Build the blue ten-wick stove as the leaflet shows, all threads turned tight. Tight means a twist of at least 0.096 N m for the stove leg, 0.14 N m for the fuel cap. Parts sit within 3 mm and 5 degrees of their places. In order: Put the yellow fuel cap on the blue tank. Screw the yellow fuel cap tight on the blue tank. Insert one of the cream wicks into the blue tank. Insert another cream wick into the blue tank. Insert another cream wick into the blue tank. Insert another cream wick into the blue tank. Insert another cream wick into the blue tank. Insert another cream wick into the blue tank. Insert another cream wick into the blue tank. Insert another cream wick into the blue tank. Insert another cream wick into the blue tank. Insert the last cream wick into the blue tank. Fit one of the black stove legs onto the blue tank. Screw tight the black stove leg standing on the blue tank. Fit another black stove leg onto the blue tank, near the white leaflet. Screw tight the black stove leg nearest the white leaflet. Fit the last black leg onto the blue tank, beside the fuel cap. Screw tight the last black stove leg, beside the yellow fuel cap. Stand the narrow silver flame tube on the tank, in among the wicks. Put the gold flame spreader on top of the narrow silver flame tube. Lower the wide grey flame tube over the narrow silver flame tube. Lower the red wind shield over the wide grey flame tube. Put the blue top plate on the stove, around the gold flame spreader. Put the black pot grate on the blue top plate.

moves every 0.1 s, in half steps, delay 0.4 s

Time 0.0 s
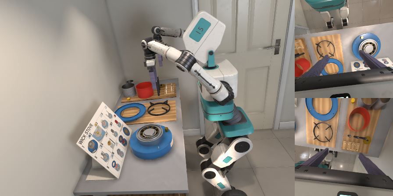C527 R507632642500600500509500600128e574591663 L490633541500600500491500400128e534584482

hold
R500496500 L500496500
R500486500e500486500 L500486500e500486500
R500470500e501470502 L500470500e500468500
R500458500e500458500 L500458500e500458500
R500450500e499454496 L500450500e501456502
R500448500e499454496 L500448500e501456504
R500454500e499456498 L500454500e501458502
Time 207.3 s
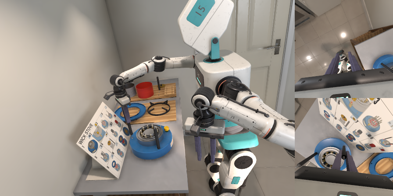C527 R442666493500600500452500588017e500599540 L531652386500600500408500540037e592615355

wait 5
R499510498
R501520497
R502524499
R500520500
R500514500
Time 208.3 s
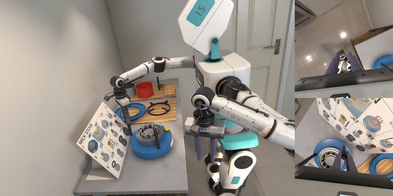C527 R441667493500600500452500588017e500601540 L531652387500600500408500540037e592615355

R500506500
hold
hold
hold
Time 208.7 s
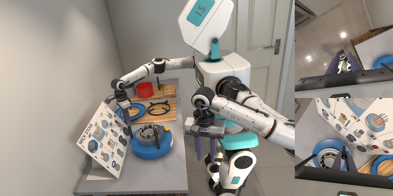C527 R441672493500600500452500588017e500603541 L531652387500600500408500540037e592615355

hold
hold
hold
hold
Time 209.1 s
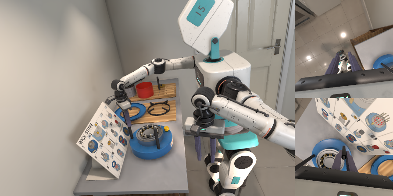C527 R441673493500600500452500588017e500603541 L531652387500600500408500540037e592615355

R500500500500532500500
R500500500500568500500
R499500498500592500500
R499500498500604500500
R500500500500610500500e500492496
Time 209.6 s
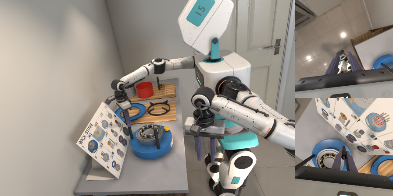C527 R441673493500600500455500589017e500603541 L531652387500600500408500540037e592615355

R500500500500612500500
R500500500500612500500
R500500500500610500500
R500500500500610500500
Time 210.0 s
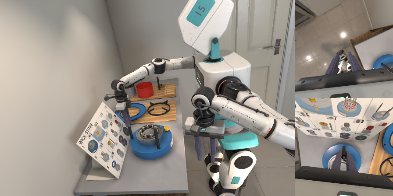C527 R441673493500600500534500594017e500602540 L531652387500600500408500540037e592615355

R500500500500612500500
R500500500500612500500
R500500500500612500500
R500500500500612500500e504490499
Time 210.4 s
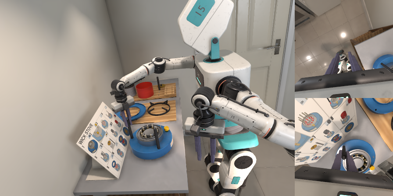C527 R441673493500600500592500538017e500601539 L531652387500600500408500540037e592615355

R500500500500612500500
R500500500500612500500
R501500502500612500500
R501500502500610500500
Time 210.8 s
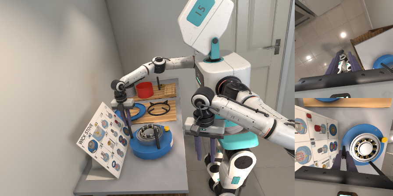C527 R441673493500600500594500466017e500601539 L531652387500600500408500540037e592615355

R501500502500610500500
R503500501500612500500
R502500499500612500500
R502500499500612500500e503490497
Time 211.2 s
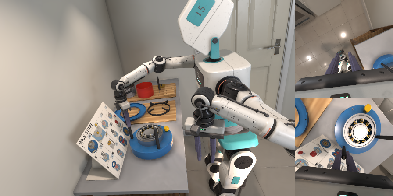C527 R441673493500600500527500404017e500599538 L531652387500600500408500540037e592615355

R502500499500612500500
R502500499500612500500
R502500499500610500500
R502500499500610500500
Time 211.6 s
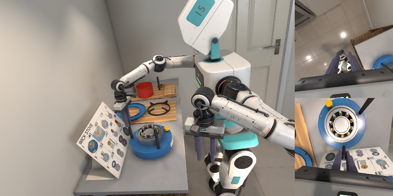C527 R441673493500600500456500410017e501598538 L531652387500600500408500540037e592615355

R502500499500612500500
R502500499500612500500
R502502499500608500510
R502502499500582500507
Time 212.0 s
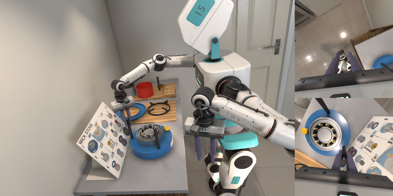C527 R441673493500600500404500473017e501597538 L531652387500600500408500540037e592615355

R502502499500552500500
R498498501500524500500
R498498501500508500500
hold
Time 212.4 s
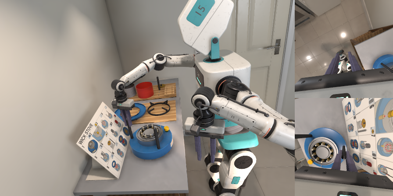C527 R442673493500600500416500555027e502595537 L531652387500600500408500540037e592615355

hold
hold
hold
R500500500500466500500
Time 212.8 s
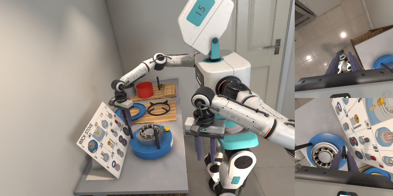C527 R441673493500600500423500564024e502595537 L531652387500600500408500540037e592615355

R500500500500430500500
R500500500500408500500
R500500500500396500500
R498500501500390500500
R498500501500388500500
R500500500501388502500
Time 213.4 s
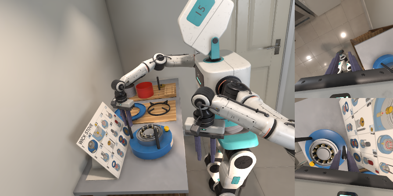C527 R441673493500600500406500535024e501596537 L531652387500600500408500540037e592615355

R500500500501388502500
R500500500500386500500
R500502500500386500500
R500500500500388500500
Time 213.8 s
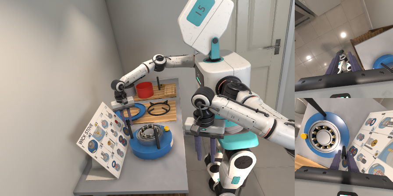C527 R441673493500600500411500454024e501597538 L531652387500600500408500540037e592615355

R500500500500388500500
R498500501500388500500
R500500500500388500500
R500500500500388500500
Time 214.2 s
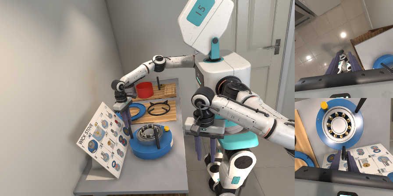C527 R441673493500600500466500406024e500599539 L531652387500600500408500540037e592615355

R500500500500388500500
R499500498500388500500
R500500500500388500500
R500500500500386500500
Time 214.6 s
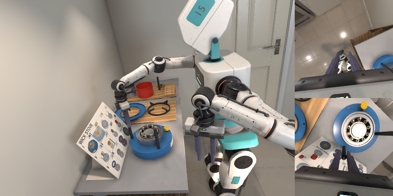C527 R441673493500600500547500412024e500600540 L531652387500600500408500540037e592615355

R500500500500386500500
R500500500500388500500
R500500500500388500500
R500500500501388502500
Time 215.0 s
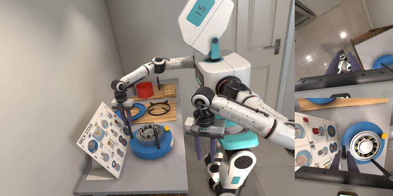C527 R441673493500600500597500477024e500602540 L531652387500600500408500540037e592615355

R500500500500388500500
R500502500502388499500e502500495
R502502499500388500500
R500500500500388500500
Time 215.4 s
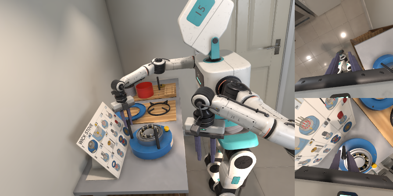C527 R441673493500600500581500558024e500603540 L531652387500600500408500540037e592615355

R498500501500392500484
R500500500500418500500
R502500499500448500500
R500500500500474500500
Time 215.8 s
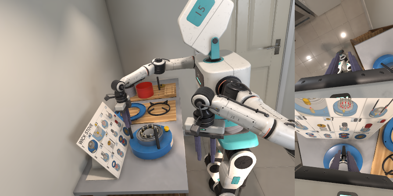C527 R441673493500600500511500599024e500603540 L531652387500600500408500540037e592615355

hold
hold
hold
R500500500
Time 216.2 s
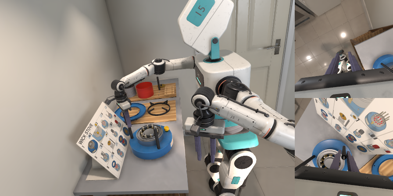C527 R441673493500600500451500587017e499604541 L531652387500600500408500540037e592615355

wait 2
R500500500500534500500
R500500500500568500500
R500500500500592500500
R500500500500604500500
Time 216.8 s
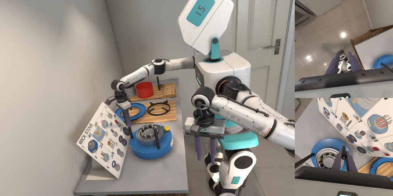C527 R441673493500600500448500585017e499604541 L531652387500600500408500540037e592615355

R500500500500610500500
R500500500500612500500
R500500500500614500500
R500500500500614500500e500492496
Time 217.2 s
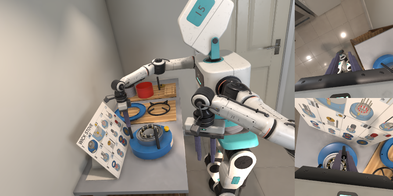C527 R441673493500600500499500600017e500604541 L531652387500600500408500540037e592615355

R500500500500612500500
R500500500500612500500
R500500500500612500500
R500500500500612500500
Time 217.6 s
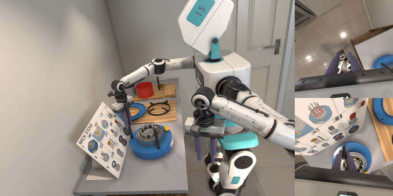C527 R441673493500600500574500567017e500603540 L531652387500600500408500540037e592615355

R501500502500612500500
R501500502500614500500
R500500500500614500500e504490499
R502500499500612500500
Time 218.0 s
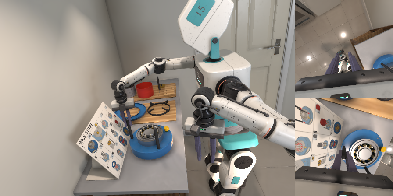C527 R441673493500600500599500489017e500602540 L531652387500600500408500540037e592615355

R502500499500612500500
R502500499500612500500
R502500499500612500500
R502500499500612500500
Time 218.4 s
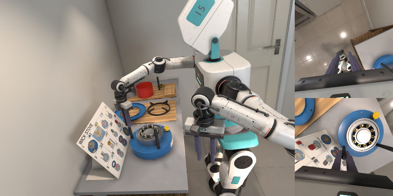C527 R441673493500600500557500418017e500601539 L531652387500600500408500540037e592615355

R502500499500612500500
R502500499500612500500
R502500499500612500500
R502500499500612500500e504486494
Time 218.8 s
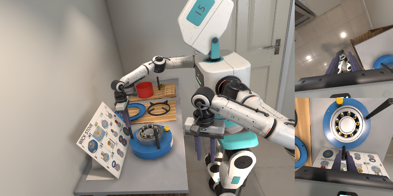C527 R441673493500600500467500406017e500599539 L531652387500600500408500540037e592615355

R502500499500614500500
R501500497500614500500
R500500500500612500500
R500500500500606500510
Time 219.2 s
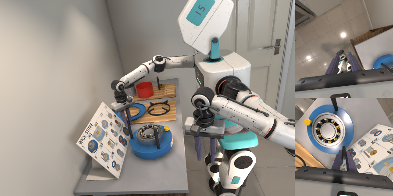C527 R441673493500600500412500453017e500599538 L531652387500600500408500540037e592615355

R500500500500582500507
R500500500500552500500
R500500500500526500500
hold
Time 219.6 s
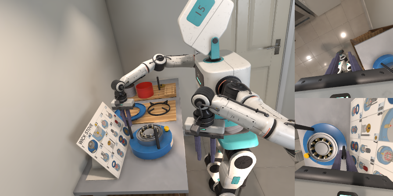C527 R441673493500600500406500534017e501596537 L531652387500600500408500540037e592615355

hold
hold
hold
R500500500500466500500
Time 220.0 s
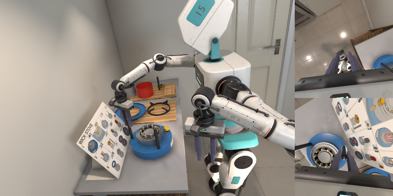C527 R441673493500600500423500564024e501596537 L531652387500600500408500540037e592615355

R500500500500432500500
R500500500500408500500
R500500500500396500500
R500500500501390502500
R500500500501388502500
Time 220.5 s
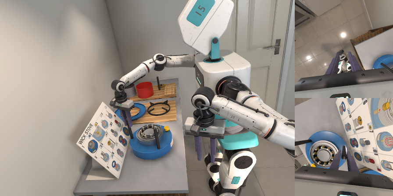C527 R441673493500600500410500543024e501596537 L531652387500600500408500540037e592615355

R500500500500386500500
R500500500500386500500
R500500500500388500500
R500500500500388500500
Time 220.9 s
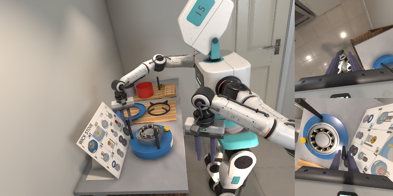C527 R441673493500600500407500464024e501597539 L531652387500600500408500540037e592615355

R500500500500388500500
R498500501501388502500
R500500500500388500500
R500500500500388500500
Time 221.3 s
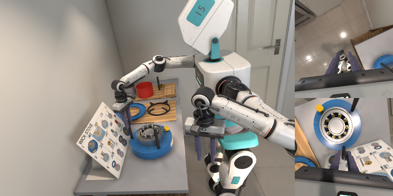C527 R441673493500600500456500410024e500599539 L531652387500600500408500540037e592615355

R499500498500388500500
R500500500500388500500
R500500500500386500500
R500500500500386500500
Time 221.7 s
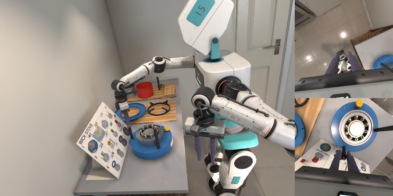C527 R441673493500600500547500412024e500601540 L531652387500600500408500540037e592615355

R500500500500388500500e502496499
R500500500500388500500
R500500500500388500500
R500502500500388500500
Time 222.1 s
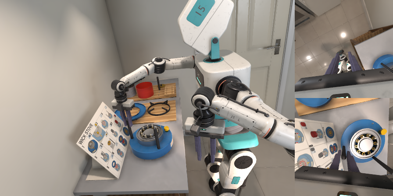C527 R441673493500600500595500467024e500602540 L531652387500600500408500540037e592615355

R500500500500388500500
R500500500501388502500
R500500500500388500500
R500500500502386499500
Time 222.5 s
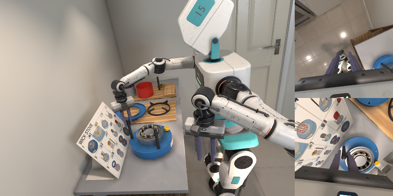C527 R441673493500600500587500549024e500602540 L531652387500600500408500540037e592615355

R502500499500386500500
R500500500500392500484
R498500501500418500500
R500500500500448500500
